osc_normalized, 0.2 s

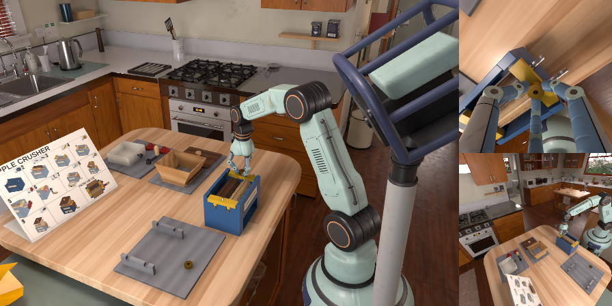R 355 -362 1073, 0 -1 -100, -100 -6 0, 23, tips 0 -20 146, 17 9 147, -16 10 146. Base. Camera 194 823 1845, 15 -85 -50, -99 -17 -1

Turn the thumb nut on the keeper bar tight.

[0.000, 0.000, 0.000, 0.011, -0.004, -0.619, 0.88, 0.000, 0.000, 0.000, -0.010, 0.011, -0.002, 0.000, -0.006, 0.000, 0.000, 0.000, 0.000]
